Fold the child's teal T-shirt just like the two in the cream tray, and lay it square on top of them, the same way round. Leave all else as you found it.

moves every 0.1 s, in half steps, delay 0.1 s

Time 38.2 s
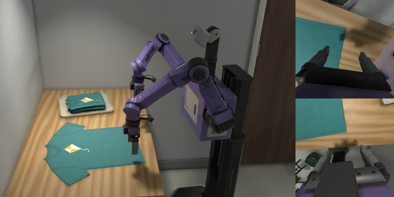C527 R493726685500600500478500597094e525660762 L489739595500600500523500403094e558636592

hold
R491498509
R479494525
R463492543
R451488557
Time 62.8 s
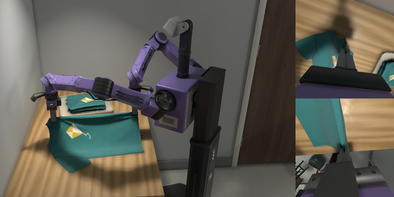C527 R489732667500600500479500598003e520651740 L383732644500600500479500598004e455664603

R502436500e502442500 L500436500e502442500
R500442500e500444500 L500442500e500444500
R500442500e500444500 L500442500e500444500
R500446500e500444498 L500444500e500444500
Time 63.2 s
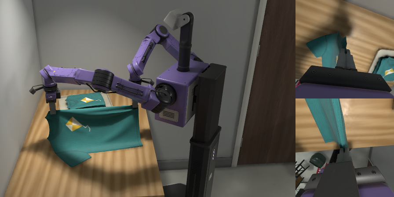C527 R489721667500600500479500598003e521641740 L383722644500600500479500598004e455655603

R500448500e498446498 L500446500e500444500
R500458500e496448499 L500456500e498448498
R500474500e496466499
Re496482499
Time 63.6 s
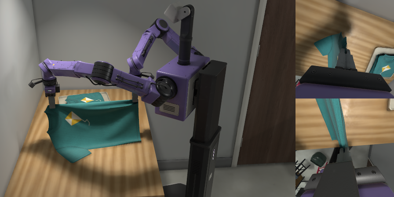C527 R489713667500600500479500598003e521632740 L383713644500600500479500598004e455646603

hold
L500498502
hold
hold
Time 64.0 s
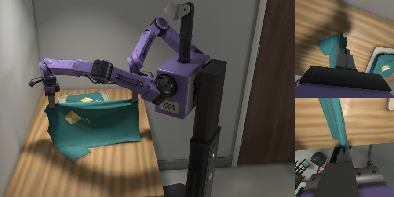C527 R489713667500600500479500598003e520630740 L383713644500600500479500598004e454644603

R504486501502500502500 L502486502502500502500
R504476503 L504476501
R506464503506498501500 L506464501504498501500
R507458505506498501500 L508458501506498501500
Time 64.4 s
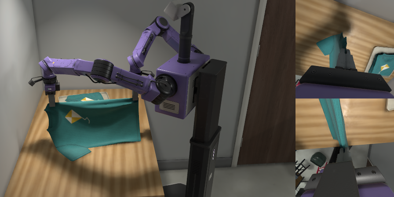C527 R489711667500600501479499598003e521629740 L383711644499600501479499598004e455643602

R507452507508498503500 L508452501508498501500
R505448509510498503500e520478495 L506448501510498503500
R505444511512498502500 L508444501512498502500
R506442515514496502500 L508440501512496502500
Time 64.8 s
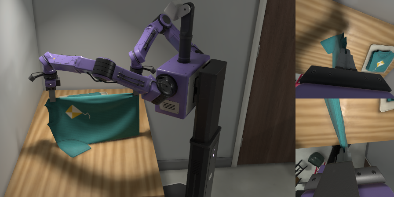C527 R490703669498600505478494597003e524625739 L384703645498600505478494597004e457641600

R506438517514496502500 L510438501514496502500
R507434521517494504500 L510436501517494504500
R505432526519494504500e533470490 L512432502519494506500
R506432530521492505500e533472492 L514432500519492506500
